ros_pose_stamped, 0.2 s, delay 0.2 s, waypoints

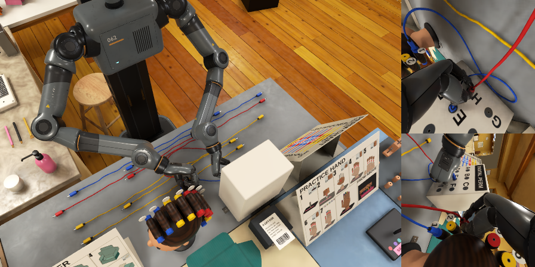R 677 -87 190, 74 -4 -67, 24 95 21, 0, tips 19 34 124, 24 57 124, 6 45 64, -14 43 56. L 670 114 58, 72 54 -43, -36 82 44, 0, tips 12 -35 122, 24 -54 124, 6 -45 63, -14 -43 56. Camera 1031 -274 1196, -45 29 -84, 56 83 -1
right_pose: {position: {x: 0.6772, y: -0.0866, z: 0.1904}, orientation: {x: 0.154, y: 0.901, z: 0.045, w: 0.402}}
right_gripper: {position: 0.0000}
right_thumb: {thumb_x: 0.0186, thumb_y: 0.0344, thumb_z: 0.1239}
right_index: {index_x: 0.0244, index_y: 0.0567, index_z: 0.1240}
right_middle: {middle_x: 0.0056, middle_y: 0.0446, middle_z: 0.0636}
right_ring: {ring_x: -0.0136, ring_y: 0.0431, ring_z: 0.0564}
left_pose: {position: {x: 0.6700, y: 0.1143, z: 0.0584}, orientation: {x: -0.058, y: 0.844, z: 0.291, w: 0.446}}
left_gripper: {position: 0.0000}
left_thumb: {thumb_x: 0.0119, thumb_y: -0.0349, thumb_z: 0.1224}
left_index: {index_x: 0.0242, index_y: -0.0543, index_z: 0.1237}
left_middle: {middle_x: 0.0056, middle_y: -0.0451, middle_z: 0.0634}
left_ring: {ring_x: -0.0136, ring_y: -0.0432, ring_z: 0.0564}

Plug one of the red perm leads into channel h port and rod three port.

right_pose: {position: {x: 0.6808, y: -0.0889, z: 0.1864}, orientation: {x: 0.161, y: 0.900, z: 0.040, w: 0.402}}
right_thumb: {thumb_x: 0.0242, thumb_y: 0.0583, thumb_z: 0.1149}
right_index: {index_x: 0.0225, index_y: 0.0347, index_z: 0.1135}
right_ring: {ring_x: -0.0134, ring_y: 0.0423, ring_z: 0.0562}
left_pose: {position: {x: 0.6743, y: 0.1165, z: 0.0584}, orientation: {x: -0.054, y: 0.846, z: 0.289, w: 0.445}}
left_gripper: {position: 0.0006}
left_thumb: {thumb_x: 0.0190, thumb_y: -0.0565, thumb_z: 0.1146}
left_index: {index_x: 0.0224, index_y: -0.0352, index_z: 0.1143}
left_middle: {middle_x: 0.0056, middle_y: -0.0446, middle_z: 0.0637}
left_ring: {ring_x: -0.0133, ring_y: -0.0419, ring_z: 0.0567}
